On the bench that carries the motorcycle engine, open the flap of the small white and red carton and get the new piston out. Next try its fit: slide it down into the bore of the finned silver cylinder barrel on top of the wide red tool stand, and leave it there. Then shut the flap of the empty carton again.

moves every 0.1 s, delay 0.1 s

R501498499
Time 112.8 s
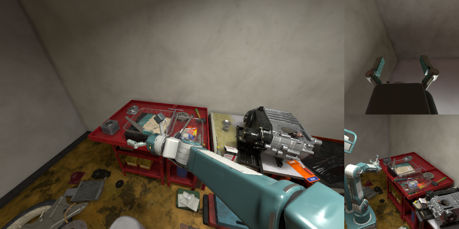C532 R468571332410508542457479412070 E513533

E502511
E507536
E512566
E516586
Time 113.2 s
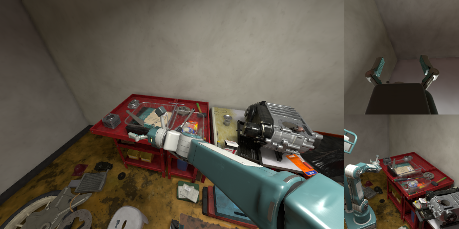C535 R469570333410508543456479412070 E514537

E516586
E512563
R501499499
hold
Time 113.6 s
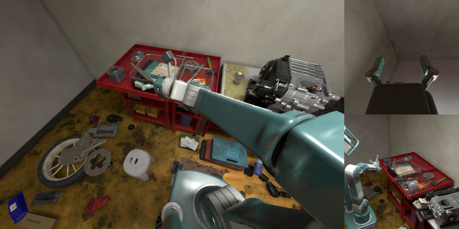C555 R475568336413508548451479415070 E518556

hold
hold
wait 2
R507501500500499498480
R513505501499497495500
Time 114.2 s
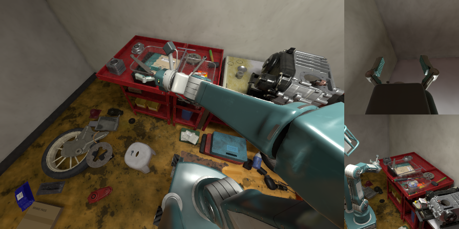C558 R476567337413508549450479416070 E518558

R522510503499495490500
R530515504499493486500
R539520505498492482500
R545523506497491480500
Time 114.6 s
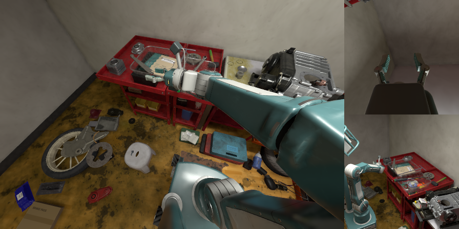C558 R485572338412520543454485413050 E518558

R549525507497490478500
R549525507497489478500
R549524507497489478500
R549524507497490478500
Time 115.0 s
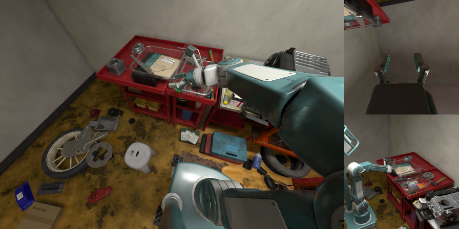C558 R505582342417548529464494407050 E518558

R549525507497489478500
R549525507497489477500
R549524507497489477500
R549523506498489478500
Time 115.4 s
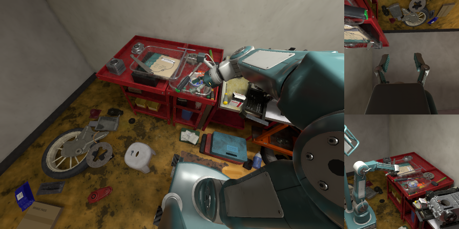C558 R526594345434574514479499402050 E518558

R548523506498490478500
R548523507498490478500
R549523507497489478500
R549523507497489478500
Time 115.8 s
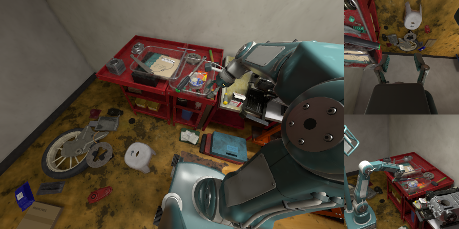C558 R547605348460592503494500400050 E518558

R549523507498489478500
R549523508498489478500
R548523509498489477500
R546523510498489477500
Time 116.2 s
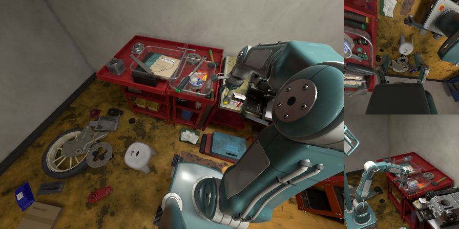C558 R569615352492599494510495401050 E518558

R541524515498489478500
R536526521497489478500
R528527528497489477500
R522527533498489478500
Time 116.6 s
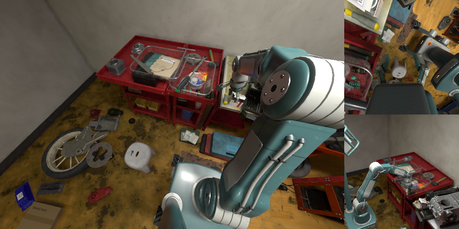C558 R587627358525596492523486404050 E518558

R516525533499490481500
R512521530499491484500
R508515522499494488500
R504509513500496492500
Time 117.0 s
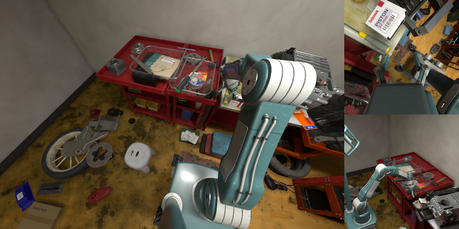C558 R595638372552585494531475408050 E518558

R501504506
R500501502500499499500
hold
R500498499
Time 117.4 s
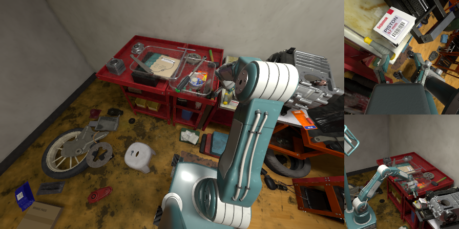C558 R596641376558581496532472409050 E518558

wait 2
R501498498
R501497498
R501497498
hold
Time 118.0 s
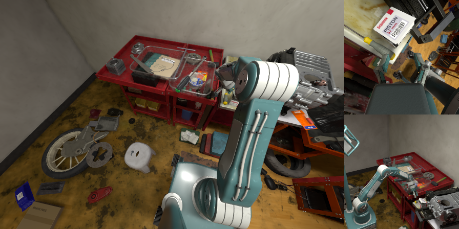C558 R596640376558581496532472410050 E518558

hold
R505506499
R511514500501500500500
R513518500
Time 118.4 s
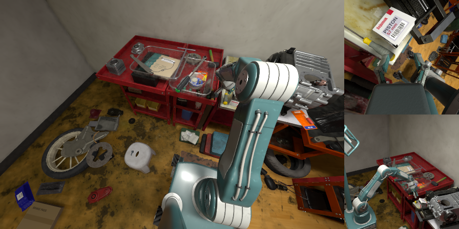C558 R598642376558581496532472409050 E518558

R513516500
R514509497
R515501495
R512495497
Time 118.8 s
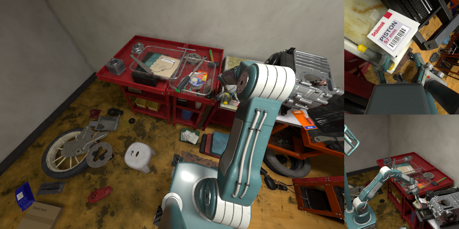C558 R604648375558581496532473409050 E518558

R508492501
R507488507
R507485512
R507487515
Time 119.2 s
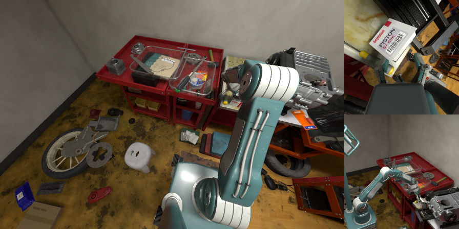C558 R607645377558581496532473409050 E518558

R507490516
R508494517
R508497517
R507499517
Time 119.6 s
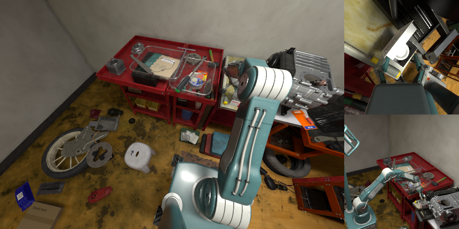C558 R610641385558581496532473409050 E518558

R506500515
R504500508502499503500
R502500500503499507500
R501504489504499512500
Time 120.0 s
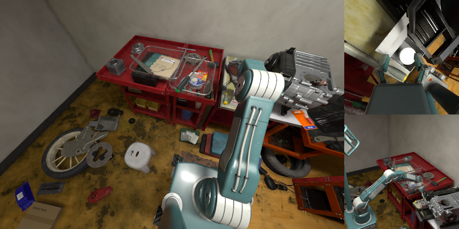C558 R612642390556583498533475409050 E518558

R502510480504499515500
R503511481504499517500
R504510488504500517500
R504508492505500517500
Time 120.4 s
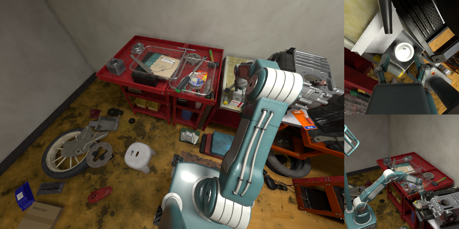C558 R613647384536593503539488408050 E518558

R503507493505499517500
R502503495503499511500
hold
hold
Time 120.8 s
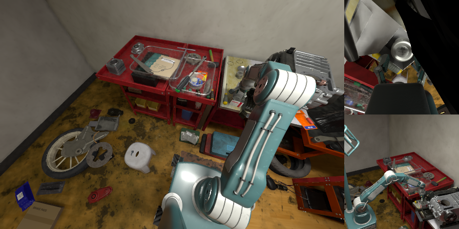C558 R614649382517598508540501408050 E518558

R501504499500501499500
R502510499501501498500
R502513499
R500511500500500500500
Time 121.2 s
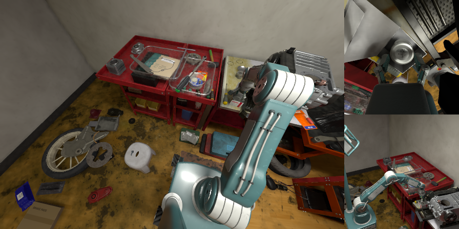C558 R615653382519598509539500408050 E518558

R495507503497500506500
R491502505495500511500
R495499503497500508500
hold
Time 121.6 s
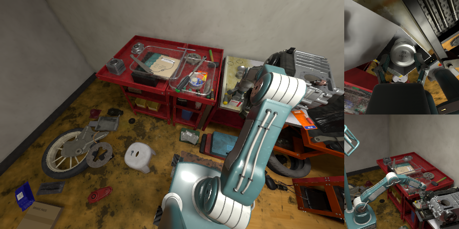C558 R612656384509599504539500408050 E518558

R501499498500500501500
R501500498500500500509
R501501499500500500500
hold
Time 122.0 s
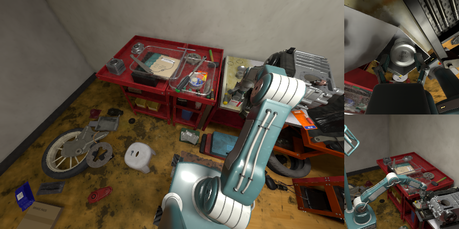C558 R613656384508600504539500408052 E518558

R500500499
hold
hold
hold
hold
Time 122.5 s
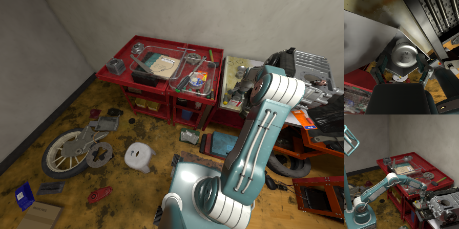C558 R613656384508600504539500408059 E518558

R500502499
R500505499500499500500
R501508499
R501510499
R500508498
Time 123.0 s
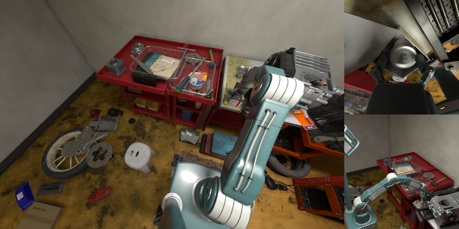C558 R613657384508600503540500408060 E518558

hold
R500501499501500500493
R500497499
R500494499
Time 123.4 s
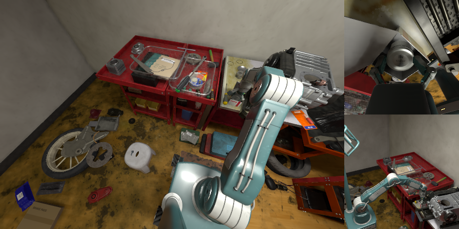C558 R613658384508600503540500408060 E518558

R500494499
R500495499
R500497499500500500503
hold
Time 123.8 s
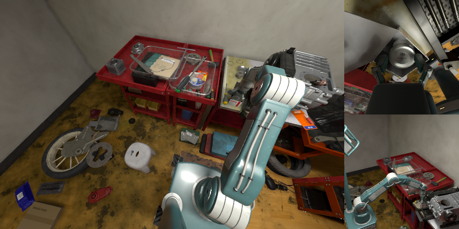C558 R613656384508600504540500408055 E518558

hold
hold
hold
hold
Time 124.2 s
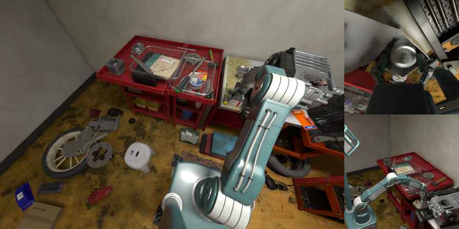C558 R613656384508600504540500408059 E518558

R500501498
R500503498500500500491
R500503499500500501490
R500502500500500501495
R499503500
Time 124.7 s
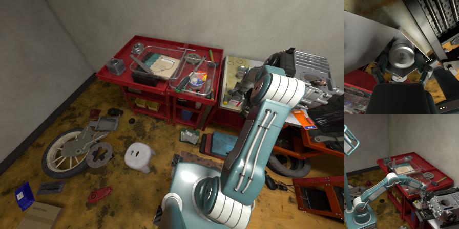C558 R613656384508600504540500408053 E518558

R499503500
R499498500
R500495499501500500503
hold
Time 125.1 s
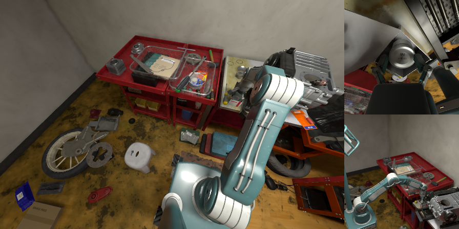C558 R613656384508600503540500408054 E518558

R501498498
hold
hold
hold
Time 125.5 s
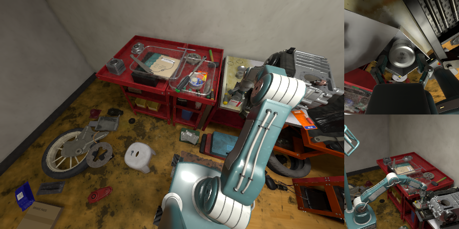C558 R613656384508600504540500408059 E518558

R500502499
R500505498
R500506498
R501505499
R501505499
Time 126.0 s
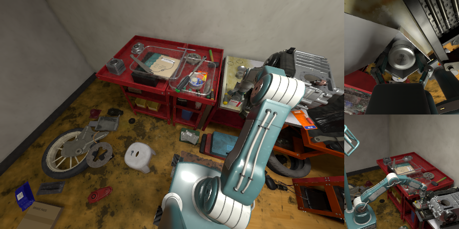C558 R613658383508600504540500408058 E518558

R500505499
hold
R500502499
hold
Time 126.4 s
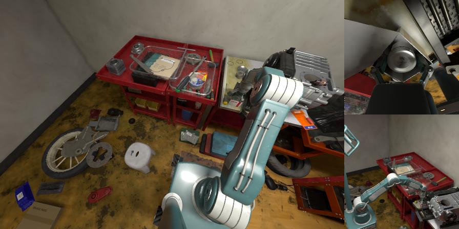C558 R613659383508600504540500408058 E518558

hold
R500500499500500500490
R500499499500500500490
R500499499500500500490
R500499499500500500490
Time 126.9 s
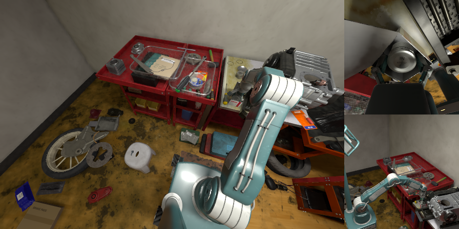C558 R613660383508600504540500408056 E518558

hold
hold
R500496499
R500492499
R500486499
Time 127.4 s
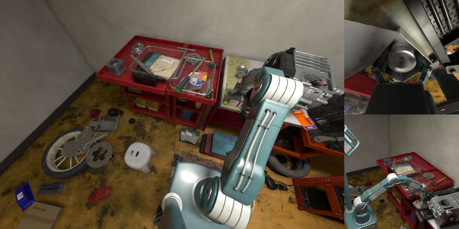C558 R613659383508600504540500408055 E518558

R500482499
R500477499
R499473499501500500500
R494466500504500499500
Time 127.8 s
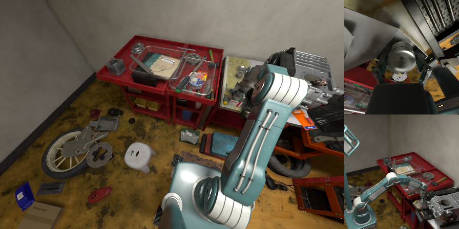C558 R613653383508600504540500408055 E518558

R487461500507500498500
R480454501510500497500
R474452501513500497500
R467454502514500497500
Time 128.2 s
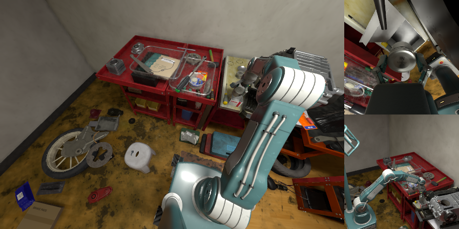C558 R608637384511599513540508409055 E518558

R463458502514500497500
R460460503514500496500
R459462503514499496500
R456469502512498498500
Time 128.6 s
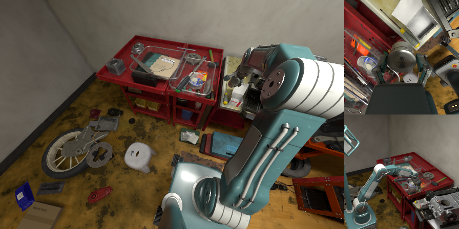C558 R593618385516593534541525412055 E518558

R452477501510497499500
R449486499507495500500
R446493497505493502500
R445497496504492502500
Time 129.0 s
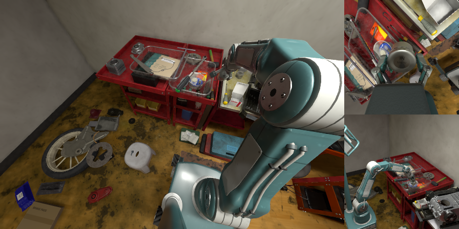C558 R572608386516586548546537419055 E518558

R445497495504492502500
R445497495504492502500
R445497495504492502500
R445498496504492502500
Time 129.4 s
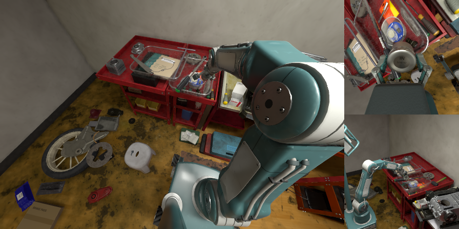C558 R547608384508583555554543427055 E518558

R445497495504492502500
R445497495502493502500
R445498495500493502500
R445500495498493502500
